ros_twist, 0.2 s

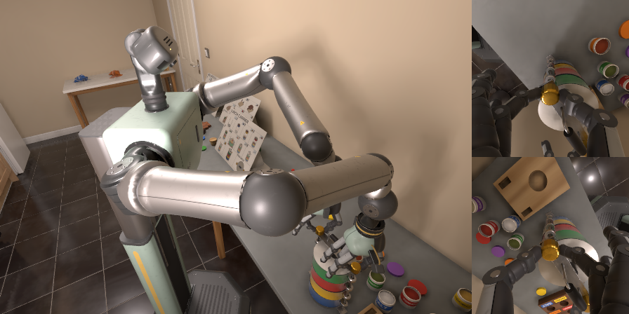R 614 -202 1022, -1 0 -100, -99 -11 1, 19, tips 0 -19 144, 23 77 145, 0 18 146, -23 79 145. L 537 -78 1021, 0 0 -100, 100 -5 0, 19, tips 0 19 144, 23 -78 145, 0 -18 145, -23 -78 145. Base. Camera 393 -649 1665, -15 82 -55, 99 13 -7

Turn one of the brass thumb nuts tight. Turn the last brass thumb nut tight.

right_twist: {linear: {x: 0.003, y: 0.003, z: 0.001}, angular: {x: 0.01, y: 0.03, z: -0.42}}
right_gripper: {position: 0.004}
right_thumb: {thumb_x: 0.000, thumb_y: 0.000, thumb_z: 0.000}
right_index: {index_x: 0.000, index_y: 0.000, index_z: 0.000}
right_middle: {middle_x: 0.000, middle_y: 0.000, middle_z: 0.000}
right_ring: {ring_x: 0.000, ring_y: 0.000, ring_z: 0.000}
left_twist: {linear: {x: 0.000, y: 0.004, z: -0.004}, angular: {x: -0.03, y: 0.01, z: -0.58}}
left_gripper: {position: 0.004}
left_thumb: {thumb_x: 0.000, thumb_y: 0.000, thumb_z: 0.000}
left_index: {index_x: 0.000, index_y: 0.000, index_z: 0.000}
left_middle: {middle_x: 0.000, middle_y: 0.000, middle_z: 0.000}
left_ring: {ring_x: 0.000, ring_y: 0.000, ring_z: 0.000}
cmd_vel: {linear: {x: 0.001, y: 0.001}, angular: {z: 0.00}}
